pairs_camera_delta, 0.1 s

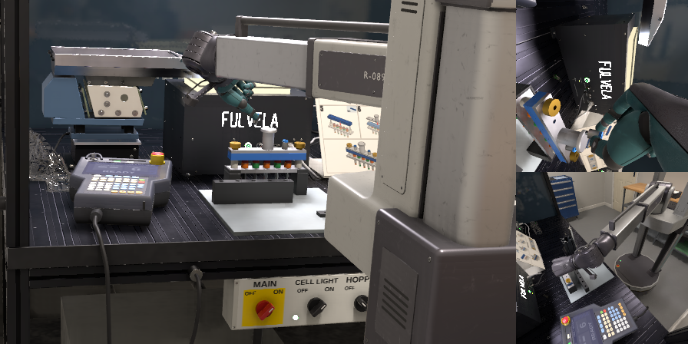R -12 -126 1883, 68 64 36, -26 -26 93, 0, tips 15 37 121, 16 59 122, 7 33 70, -8 28 64, -17 31 57. Base. Camera 509, 6 -97 -23

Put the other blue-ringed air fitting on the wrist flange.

position x=-10 y=+31 z=+11 rotation rx=+0.0 ry=-0.6 rz=-0.4 thumb thumb_x=+3 thumb_y=+15 thumb_z=-6 index index_x=+3 index_y=-14 index_z=-5 middle middle_x=+0 middle_y=+0 middle_z=+1 ring ring_x=+0 ring_y=+0 ring_z=-1 little little_x=+1 little_y=+0 little_z=+1
